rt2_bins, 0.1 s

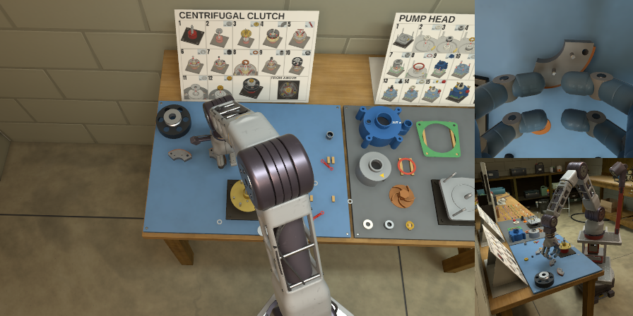R 767 -252 34, 0 0 -100, 78 -62 0, 12, tips 18 -14 131, 18 14 130, -18 14 130, -18 -14 131. Base. Camera 400 123 1199, 26 -31 -92, -77 -64 0

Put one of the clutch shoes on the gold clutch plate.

0 128 128 124 128 128 128 230 128 128 128 128 128 128 128 128 128 128 128 128 128 128 128
